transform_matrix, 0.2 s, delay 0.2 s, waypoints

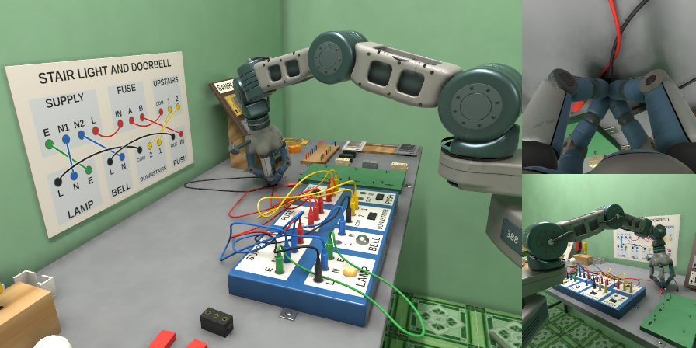R 449 -550 26, -21 -12 -97, -25 -95 17, 4, tips 0 -12 154, 11 0 153, 0 11 154, -10 0 154. Base. Camera 651 449 396, -16 -93 -33, -98 18 -5
matrix: 0.945 -0.254 -0.208 0.449 -0.282 -0.953 -0.115 -0.550 -0.169 0.168 -0.971 0.026; gripper: 0.004; thumb: 0.000 -0.012 0.154; index: 0.011 0.000 0.153; middle: 0.000 0.011 0.154; ring: -0.010 0.000 0.154
base: 0.000 0.000 0.000

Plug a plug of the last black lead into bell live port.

matrix: 0.940 -0.265 -0.213 0.448 -0.293 -0.950 -0.112 -0.550 -0.173 0.167 -0.971 0.023; gripper: 0.022; thumb: 0.000 -0.020 0.157; index: 0.022 0.000 0.158; middle: 0.000 0.020 0.157; ring: -0.020 0.000 0.157
base: 0.000 0.000 -0.001
